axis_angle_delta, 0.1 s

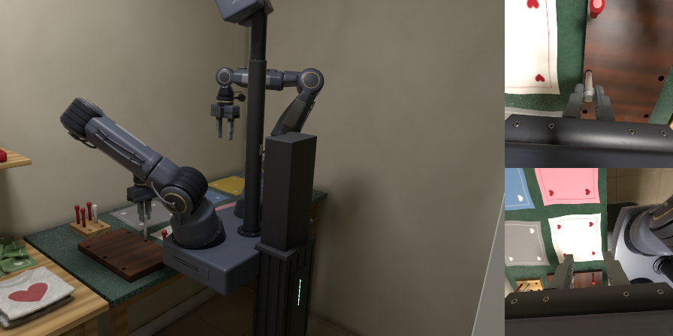R 263 -186 403, 0 0 -100, -100 0 0, 45. L 376 113 122, 0 0 -100, 0 100 0, 17. Base. Camera -712 883 680, 59 -76 -27, -78 -62 4

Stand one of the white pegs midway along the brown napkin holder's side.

right position: 0.0 0.0 0.0
left position: 0.0 0.0 -0.4; gripper: 0.0
base: 0.0 0.0 0.0
